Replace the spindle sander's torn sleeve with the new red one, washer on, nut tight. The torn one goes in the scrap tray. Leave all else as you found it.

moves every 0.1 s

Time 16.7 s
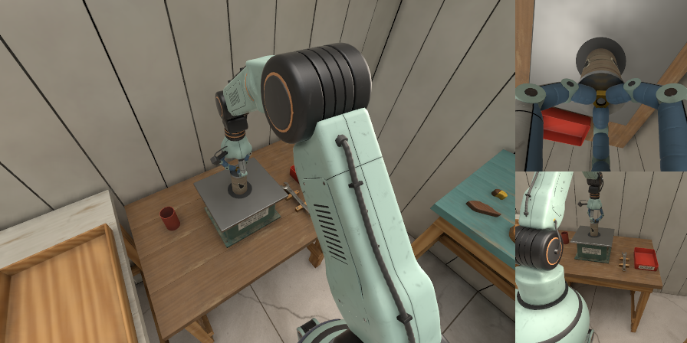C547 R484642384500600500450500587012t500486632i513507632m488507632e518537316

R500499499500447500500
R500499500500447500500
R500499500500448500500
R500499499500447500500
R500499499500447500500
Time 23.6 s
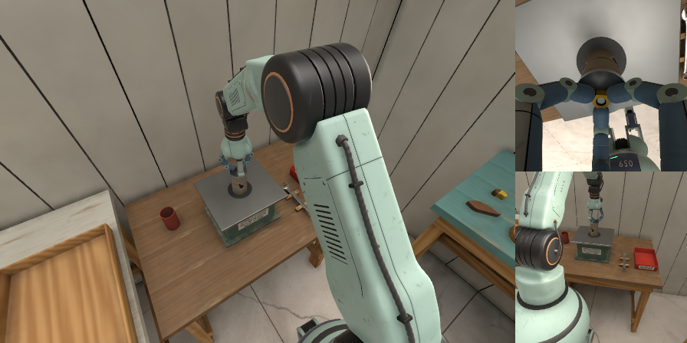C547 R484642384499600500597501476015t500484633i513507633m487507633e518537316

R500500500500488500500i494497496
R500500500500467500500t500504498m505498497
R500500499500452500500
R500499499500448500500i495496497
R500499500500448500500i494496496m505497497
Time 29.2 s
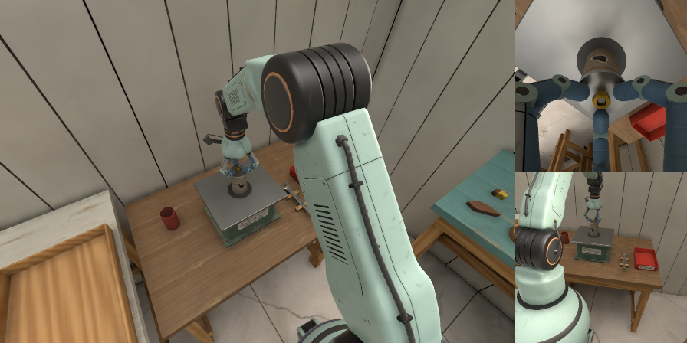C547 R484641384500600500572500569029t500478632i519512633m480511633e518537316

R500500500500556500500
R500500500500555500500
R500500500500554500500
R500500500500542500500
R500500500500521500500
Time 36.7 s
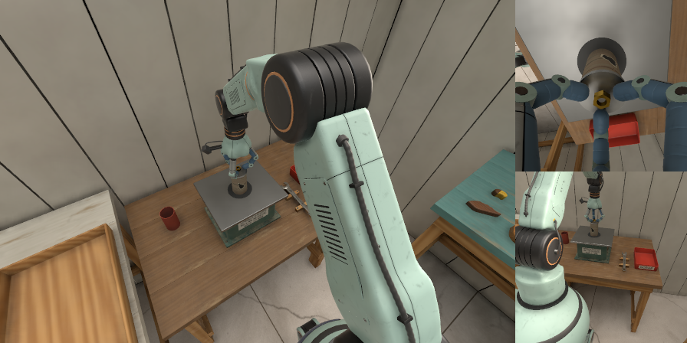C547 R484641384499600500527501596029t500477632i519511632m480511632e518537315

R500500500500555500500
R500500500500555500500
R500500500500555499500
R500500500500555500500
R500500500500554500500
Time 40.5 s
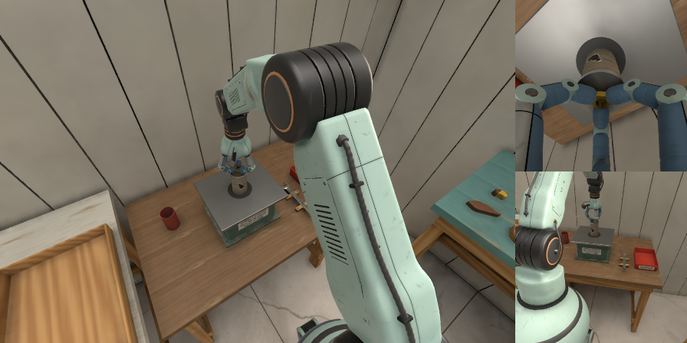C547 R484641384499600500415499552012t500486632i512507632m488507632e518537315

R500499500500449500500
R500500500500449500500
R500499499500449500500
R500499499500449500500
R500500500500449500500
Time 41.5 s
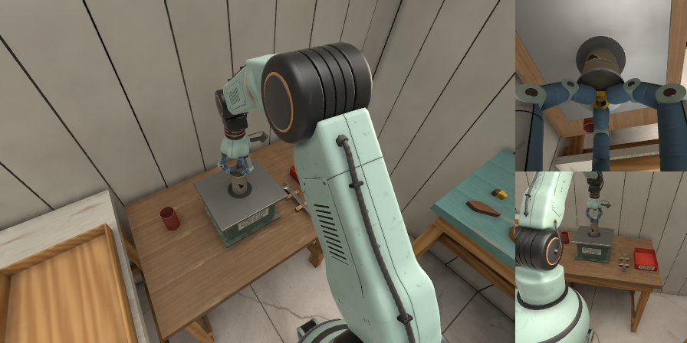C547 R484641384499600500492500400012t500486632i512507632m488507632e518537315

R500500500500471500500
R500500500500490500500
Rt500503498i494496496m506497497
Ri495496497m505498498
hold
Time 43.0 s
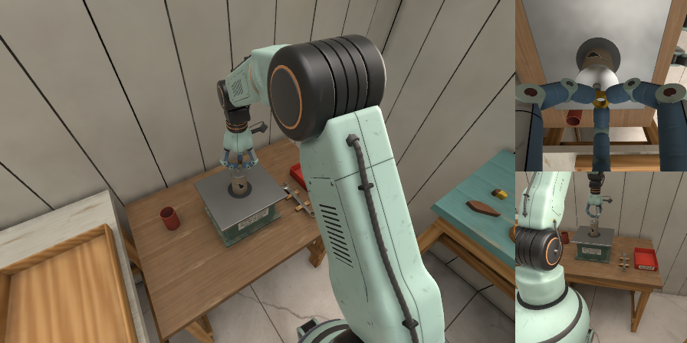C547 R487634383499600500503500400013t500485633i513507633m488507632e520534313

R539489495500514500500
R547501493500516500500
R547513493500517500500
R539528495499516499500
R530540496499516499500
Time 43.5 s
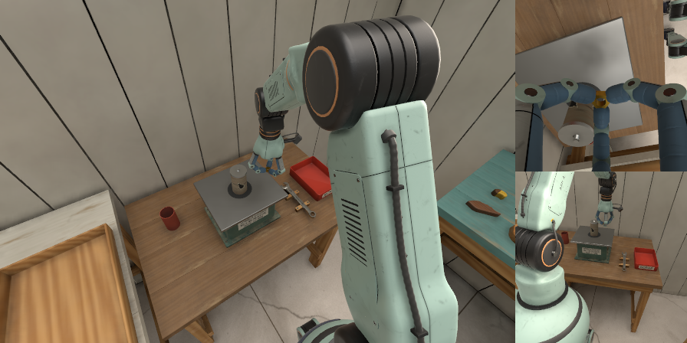C547 R510641381499600499473499404013t500485633i513507633m488507632e529529311

R520548497500515500500
R511550498501512500500
R504545499500507499500t500503498i494497496m505497496
R501537500t500504498
R500525500t500503499i495497497m504497497
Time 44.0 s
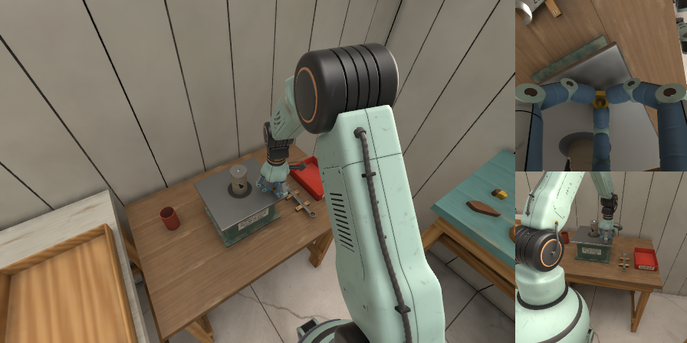C547 R514665380500600499459499409013t500485633i513507632m488507632e528538321

R500513500501500500500i495498497m503498498
R500505500i496498497
Rt500502499i495498497
Rt500503499i495497497m505497497
hold
Rt500502499m504498498
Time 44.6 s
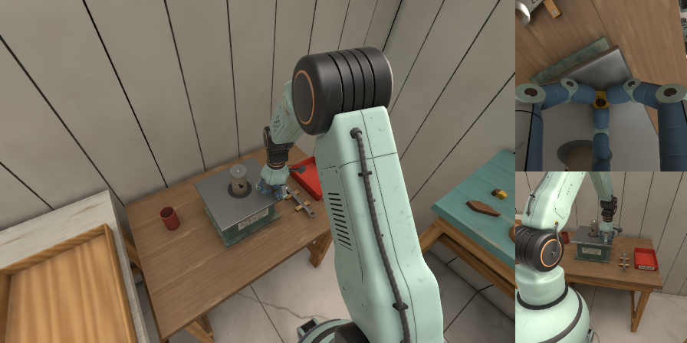C547 R514667380500600500459500409013t500485632i513507632m488507632e528540323

Rt500501499i498499499m501499499
Rt500499500i501501500m499501500
Rt500497500i503502500m497502500
Rt500495500i505503500m495503500
Rt500492501i507504501m493504501
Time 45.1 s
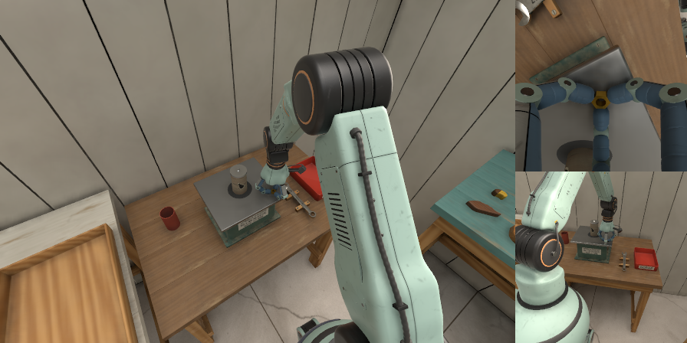C547 R514667380500600500459500409019t500482631i515508631m485509631e528540323

Rt500492501i507504501m492504501
Rt500493501i507504501m493504501
R500499500t500495501i505503501m495503501
R500491500t500496502
R500480500t500500501i503502501m497502501
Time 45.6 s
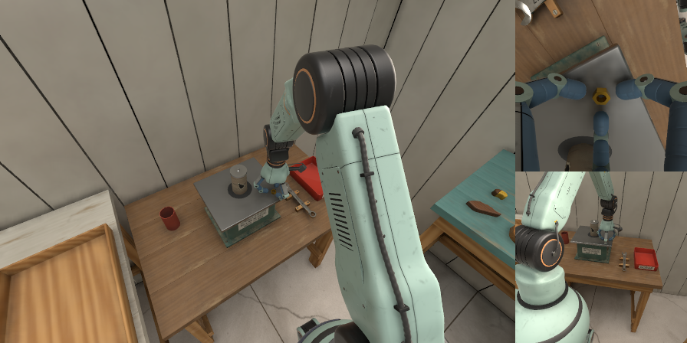C547 R514664380500600500459500409036t500474633i522513632m478513632e528539322

R499466500500499500500t500505499i497499499m503498499
R497455500500497500500t500504499i497498500m503498500
R490452501500495500500t500503499i497498499m503498499
R481455503500493500500t500503499i495497498m505498498
R469464505499492500500t500499500i499500500m501500500
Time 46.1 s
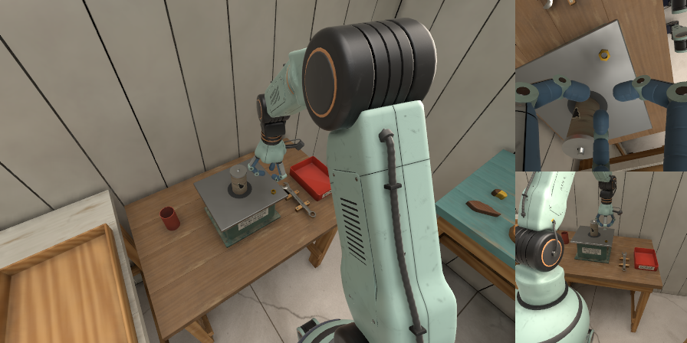C547 R508640381500600501467500406027t500479632i519511631m481511631e529530312

R459476506499492500500t500501499i497498498m503498498
R453486506500492500500t500499501i501501501m499500501
R453491507500492500500
R462493505500493501500t500499501
R475494503500495501500m499501501
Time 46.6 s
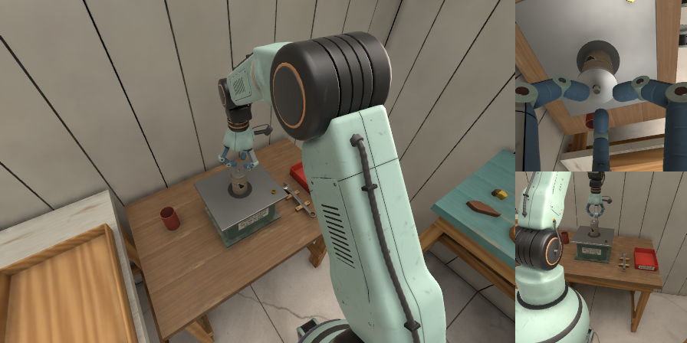C547 R486633383500600500480500402028t500478632i519511632m481511632e521533312

R488496502i501500501
R497499501500499500500
hold
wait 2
Rt500493506i506504506m494503506
Rt500477514i522513514m478513515
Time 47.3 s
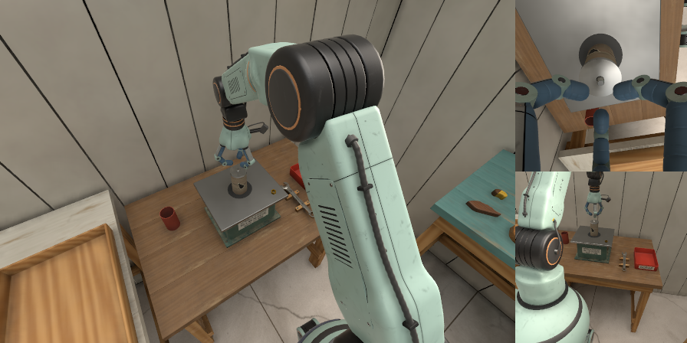C547 R484633384500600500482500402031t500476634i520512634m480512633e519534313

Rt500458515i537521515m463521515
Rt500453509i544525508m456525508
Rt500463501i530517501m469518501
Rt500481498
Rt500491498i507505498m492505498
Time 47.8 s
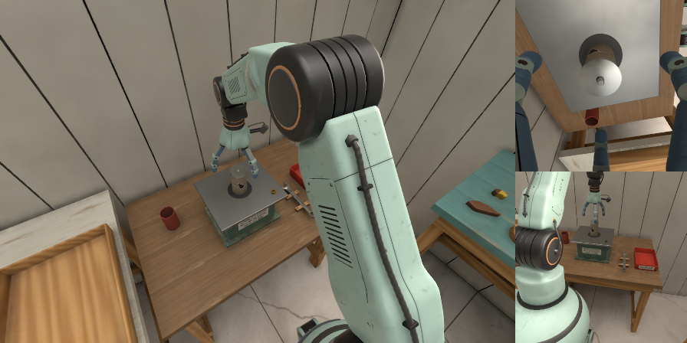C547 R484633384500600500482500402136t500424648i566538648m434538648e519534313

hold
R500502500t500504500i496498499m504498499
R500510500t500516500i490494500m510494500
R500519500t500514500i490494500m510494500
R500519500t500510500i490494500m510494500
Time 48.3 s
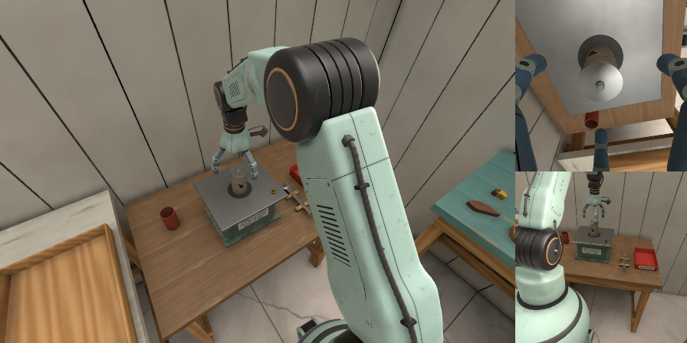C547 R484637384500600500482500402124t500432647i561535647m439536647e518535314

R500515500t500504500i490494500m510494500
R500508500t500503500i490494500m510494500
R500503500t500504500i490494500m510494500
Rt500506500i490494500m510494500
Rt500508500i490494500m510494500
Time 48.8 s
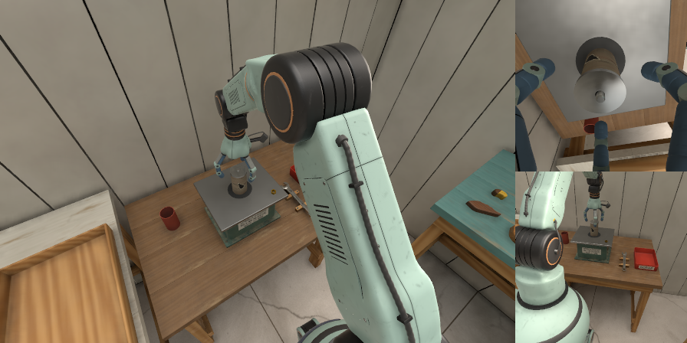C547 R484641384500600500482500402098t500438647i547527647m453527647e518537316

Rt500509500i490494500m510494500
Rt500509500i490494500m510494500
Rt500508500i490494500m510494500
Rt500508500i489494500m511494500
Rt500511500i489494500m511494500
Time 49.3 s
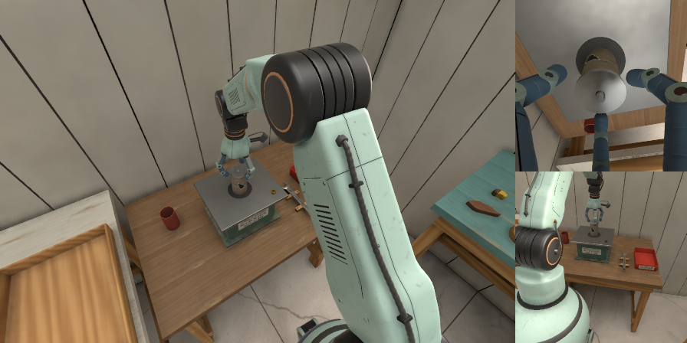C547 R484641384500600500482500402067t500451647i533519647m467519647e518537315

Rt500512500i495497500m505497500
Rt500513500i499500500m501500500
Rt500513499i500500499m500500499
Rt500502499i493496498m507496498
Rt500502498i488493496m512493496
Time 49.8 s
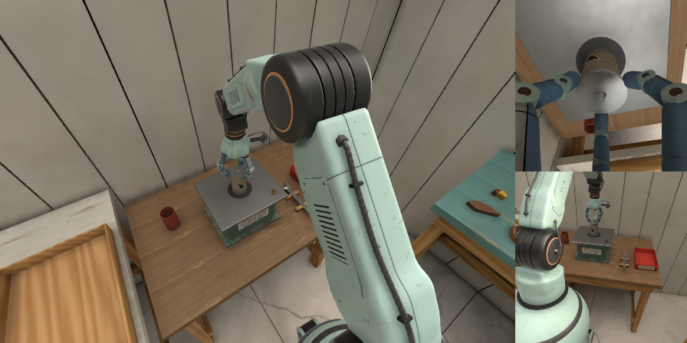C547 R484641384500600500482500402053t500466647i530518647m470518647e518537315

R500499500t500504498i484490495m516490495
R500497500i486492495m514493495
R500493501t500506498i487493496
R500488501i487494496
R500484501
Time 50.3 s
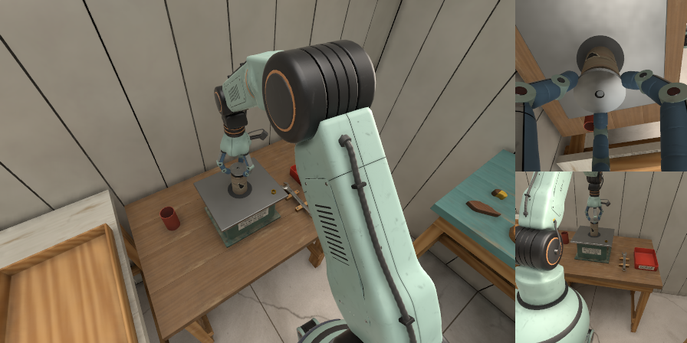C547 R484638383500600500482500402051t500464646i529516647m472516647e518536315

R502480500m513494496
R505476499500501500500
R514472497500503500500
R525472495500505500500
R533477494500506500500
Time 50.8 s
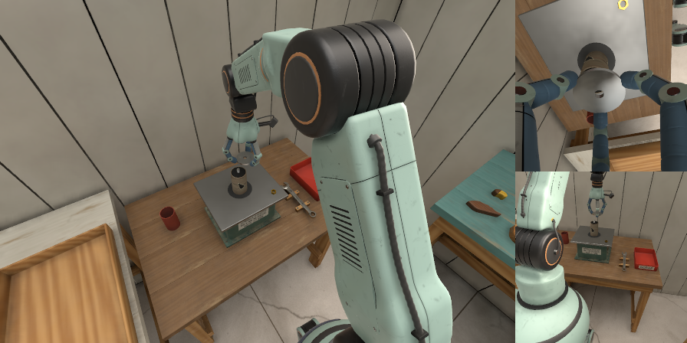C547 R492624382499600500477500403051t500464646i529515647m472515647e523529309

R536485494500507500500
R534498494500507500500
R528512495499506500500
R522528496499506500500
R517540497500506499500
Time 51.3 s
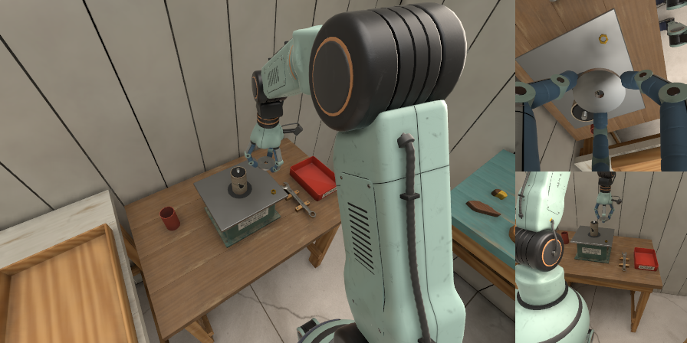C547 R507630380499600500465499406051t500464646i529515647m472515647e530526306

R510544498500506499500
R505543499500505500500
R502534500
R501523499
R500511499
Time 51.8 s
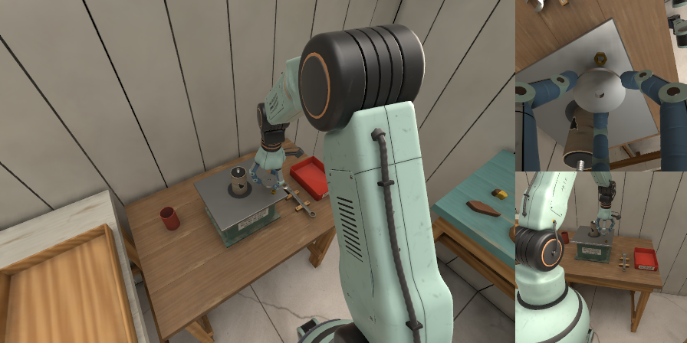C547 R510649379499600500460499409051t500464646i529515647m472515647e528531314

hold
Ri486495495
hold
R501501500
R506507500500501499500
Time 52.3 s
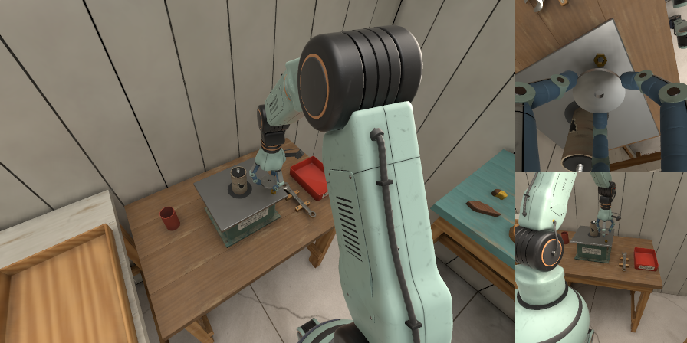C547 R510649379499600500460500408051t500464646i528515647m471515647e528532314

R511515501499501499500
R511523501499500499500
R507527500
R503521500
R501512500
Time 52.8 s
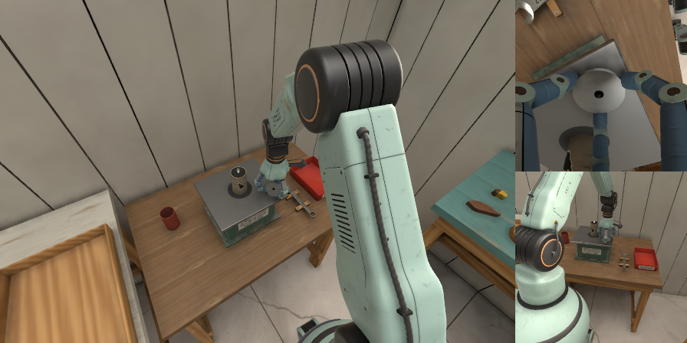C547 R514661380501600499459499409051t500464646i528515646m471515647e528537320

R500505500
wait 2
R500500500
Rt500505499i490496497m511496497
Rt500502499i497499499m504499499
Rt500499500i501501500m499501500
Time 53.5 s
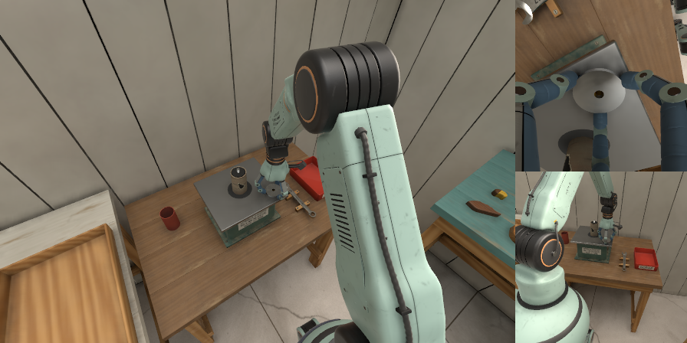C547 R514662380501600499459499409052t500463646i529516647m471515647e528538321

Rt500497500i503502500m497502500
Rt500495500i504502500m496502500
Rt500483500i517510499m483510499
Rt500486500i516510500m485510500
Ri512508500
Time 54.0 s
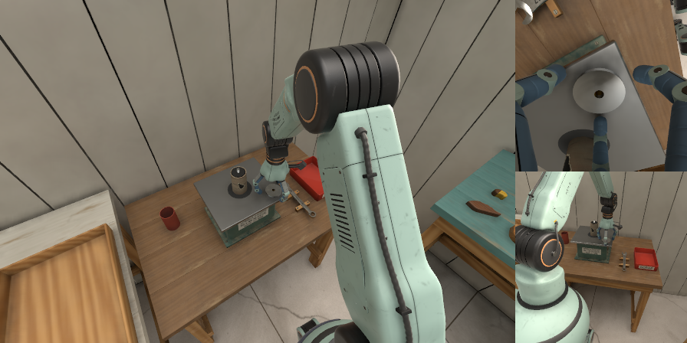C547 R514662380501600499459499409085t500448646i543525647m457524647e528538321

hold
hold
R500499500
R500492500
R500483500
R499472500500499500500
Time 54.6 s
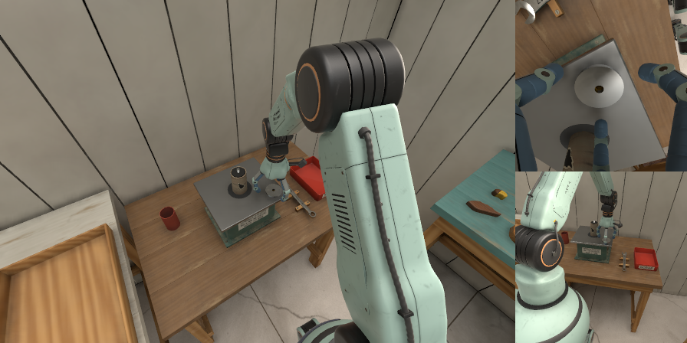C547 R514658379501600499459499409090t500447646i546526647m454526647e528536319

R498462500500498500500
R495457501500496500500
R490455502500495500500
R483460503500494500500
R476469503500494500500
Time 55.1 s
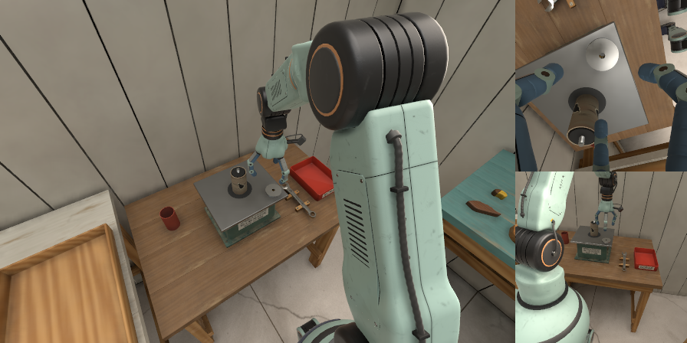C547 R509636380501600500466500406090t500447646i546527647m454527647e529528309

R468480505500494500500
R461490507500494500500
R459500507500494500500
R460506506500494501500
R468507505500495501500
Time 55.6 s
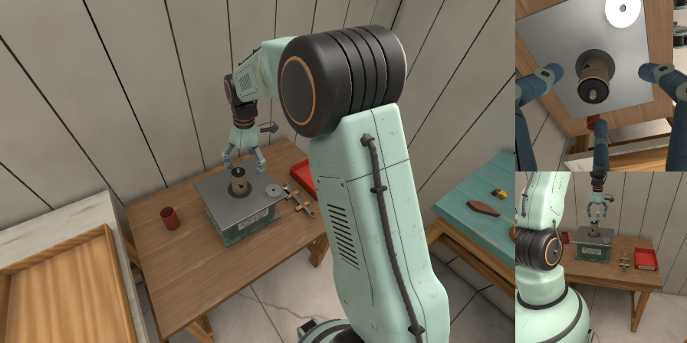C547 R489631383501600500477500403090t500447646i546527647m454527647e522532311

R479504504500496501500
R490502502500497500500
hold
hold
hold
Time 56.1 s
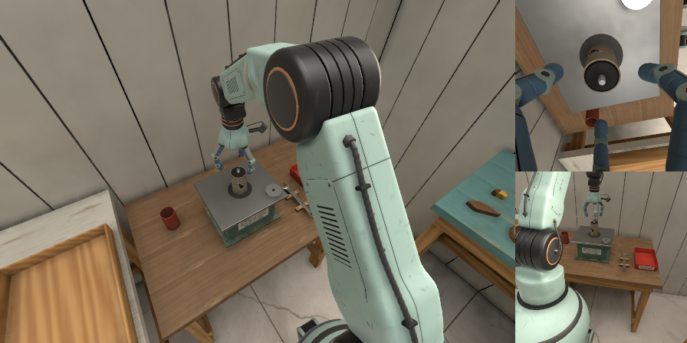C547 R483633384501600500482500402090t500447646i546527647m454527647e519534313

R501506500501500501500t500506501i496497500m504498500
R502514499
R501522499500500501500t500505500m504498500
R500527500t500505500i496498500m504498500
R500524500t500505500i496498500m504497500
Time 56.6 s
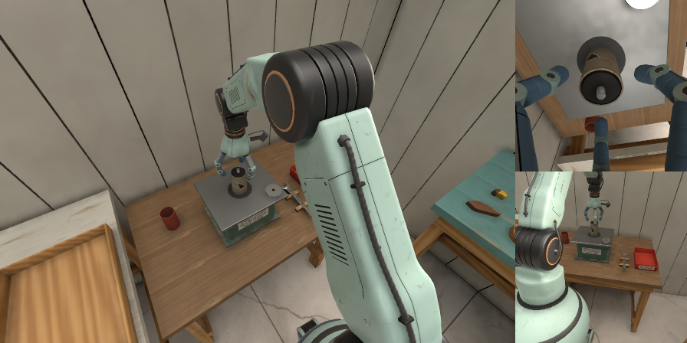C547 R484641384499600500482500402080t500453647i542524647m458524647e518537316

R500517500t500505500i496498500m504497500
R500509499t500505500i496498500m504497500
R500502500t500505500i496498500m505498500
Rt500505500i496498500m505498500
Rt500505500i496497500m505498500
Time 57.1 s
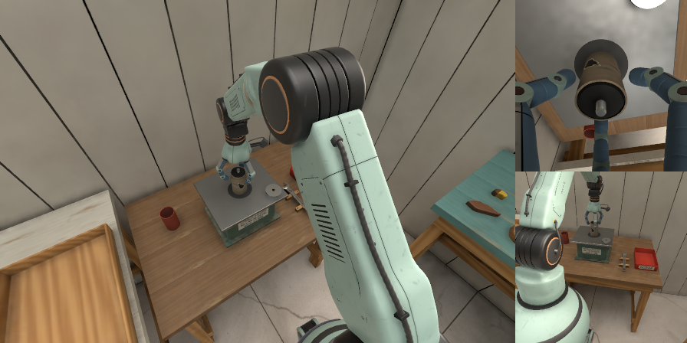C547 R484646384499600500482500402066t500461647i536521647m464521647e517538317

Rt500506500i495497500m505497500
Rt500506500m505497500
Rt500506500i495498500m505497500
Rt500506500i495497500m505497500
Rt500500499i495497500m505497500
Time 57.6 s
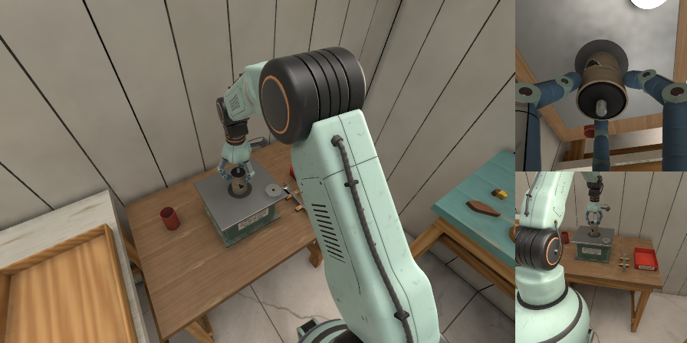C547 R484646384499600500482500402051t500468647i530517647m470517647e517538317

Ri495497500m501499500
Rt500506498i495497498m505496498
Rt500512497i491495496m510494496
R500499500t500515496i487493495m516492494
R500494500i487492495
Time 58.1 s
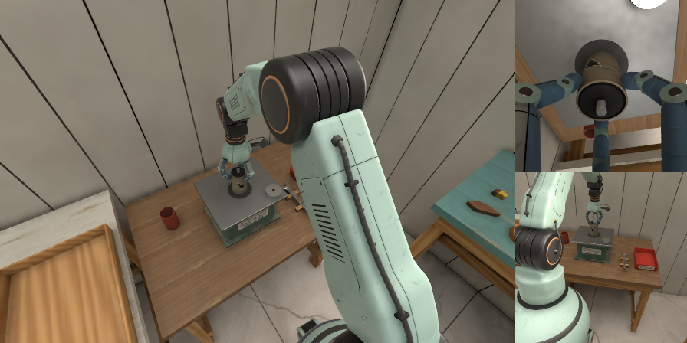C547 R484646384499600500482500402048t500469646i528516646m472517647e517538317

R500485499m514491495
R500472499
R501461499i486492495
R501453500
R500451500
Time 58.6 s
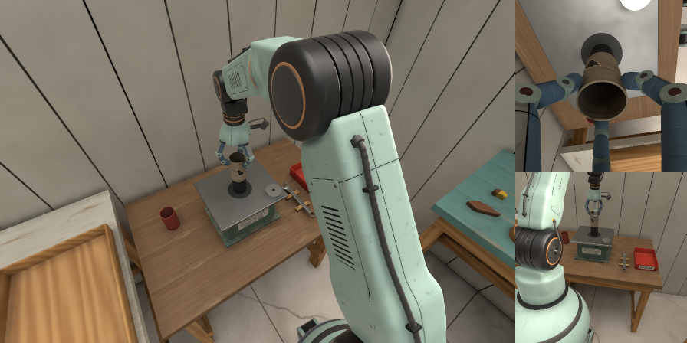C547 R484626384499600501482501402048t500469646i528516646m472517647e520532312

R501458500
R503466501500501500500
R509478505500503500500
R518491510499504500500
R529504515499506500500
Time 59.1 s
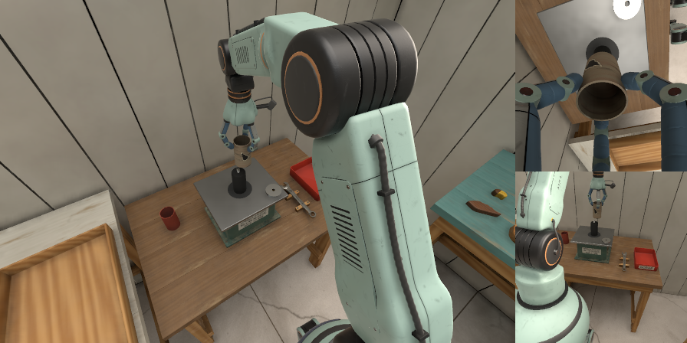C547 R490614387499600500477500403048t500469646i528516646m472517647e523529309

R536513520500507500500
R540520521500508500500
R540523521500508500500
R539525520500508500500
R539525520500508499500
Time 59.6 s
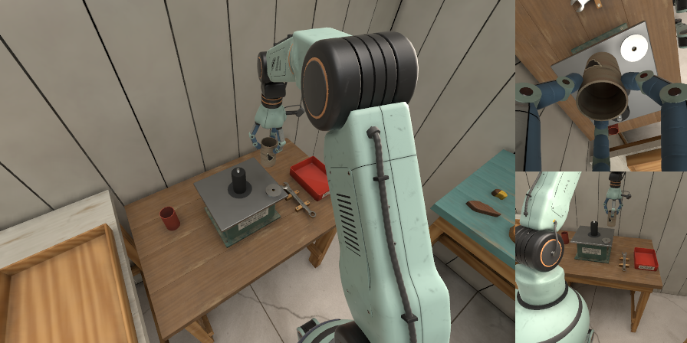C547 R512625398499600500462499407048t500469646i528516646m472517647e530534317

R538526520501507499500
R537528519501507500500
R538528520500508500500
R538528520500508500500
R537529519501508500500
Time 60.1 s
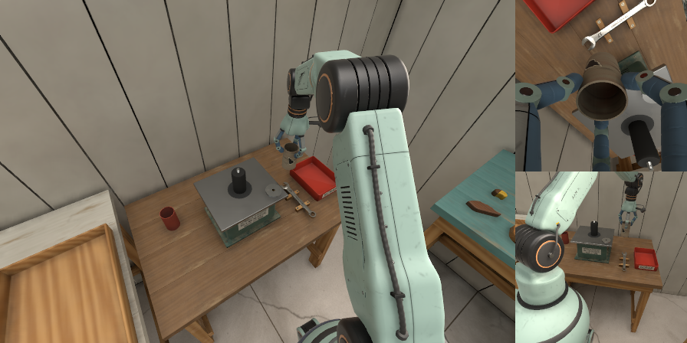C547 R532641410499600500449499414048t500469646i528516646m472517647e537544328

R537530519501508499500m513490494
R536529519500508499500
R536530519500508500500
R536530519501508500500
R536531519501508500500
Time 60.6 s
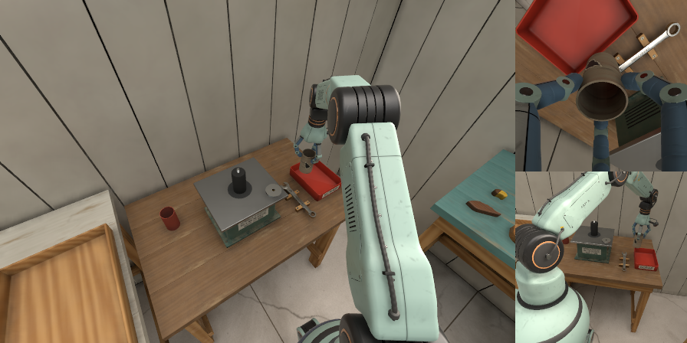C547 R552658421499600500437499423048t500469646i528517646m472516646e547560340

R535530518500507500500
R532528517500506499500
R524522513501505499500
R515515508501504500500
R508508504i487491495m513491495
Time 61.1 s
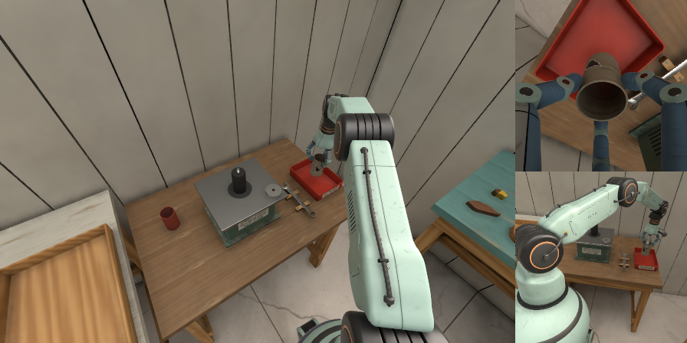C547 R566670428499600500429499429048t500469646i528517646m472516646e555577346

hold
hold
hold
R499504500501500499500
R498510500501500498500
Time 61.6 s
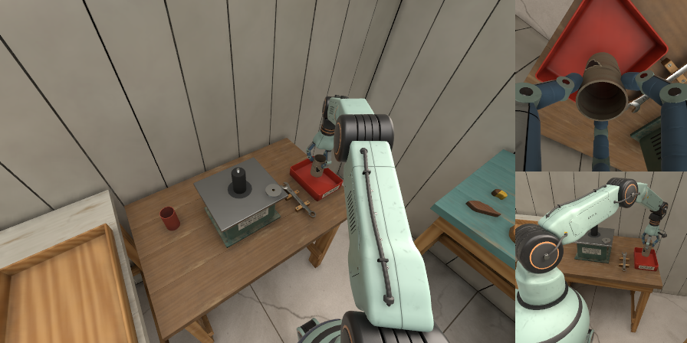C547 R566671428500600501429500429048t500469646i528516646m472516646e555578347

R498520500
R499527500500500499500
R500527500
R501522500
R501516500
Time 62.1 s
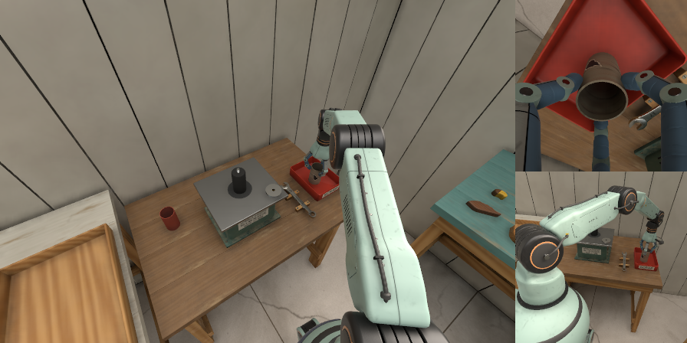C547 R565684428501600501429502429048t500469646i528516646m472516646e555586348

R500509500
R500504500
hold
hold
Ri488490495
Rt500509498i491492497m510493497
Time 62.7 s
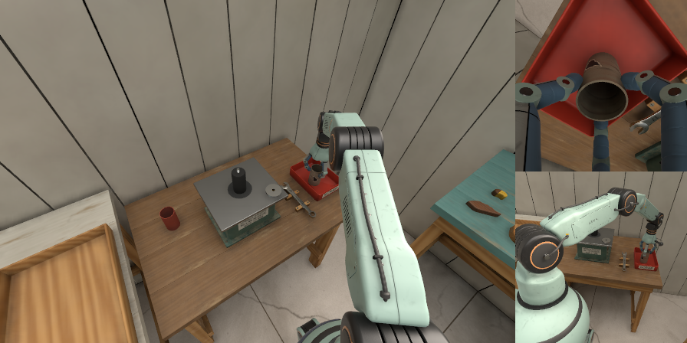C547 R565686428501600501429502429048t500469646i528516646m472516646e555587349

Rt500503499i497498499m503498499
Rt500499500i501501500m499500500
Rt500497500i502502500m497502500
Rt500495500i504503500m496502500
Rt500482499i515509500m485509500
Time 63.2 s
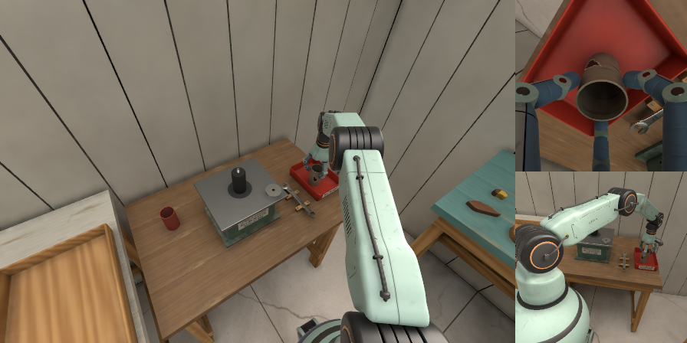C547 R565686428501600501429502429056t500464647i531518646m469518646e555587349

Rt500480499i516509500m484509500
Rt500485500m487507500
Rt500494500i506503500
Rm498501500
R500498500
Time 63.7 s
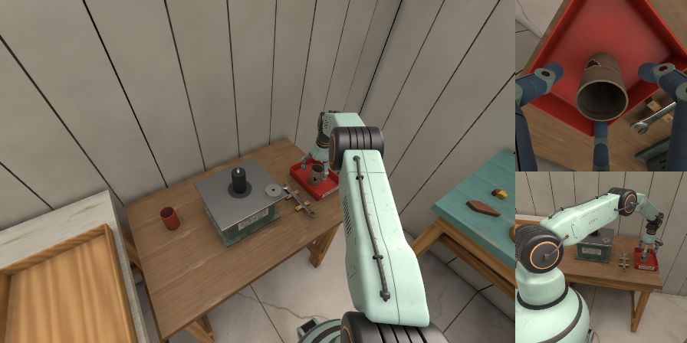C547 R565686428501600501429502429090t500447647i546526647m454526647e555587349

R500490500
R500482499
R499476499
R496472499
R486469495500498500500
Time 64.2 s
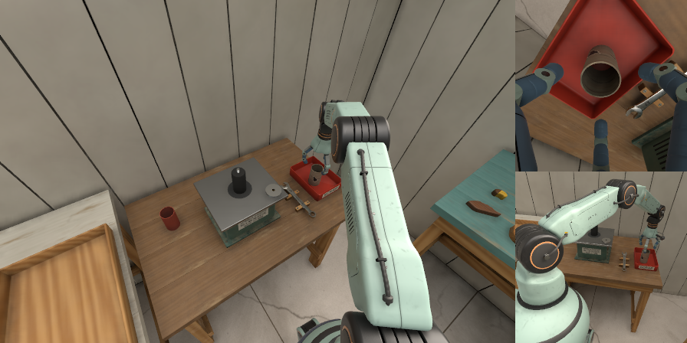C547 R564674427501600501430502429090t500447647i546526647m454526647e554580347

R476468491500496500500
R468465488500494500500
R463465486499492500500
R461466485499491500500
R460468485499490500500
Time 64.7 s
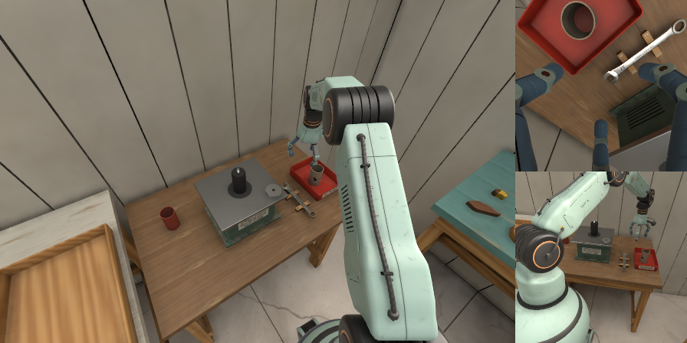C547 R545655420502600502440502420090t500447647i546526647m454526647e545560340

R459469485499489500500
R458471485499489500500
R456473484499490501500
R456475484499490501500
R455476484500489500500
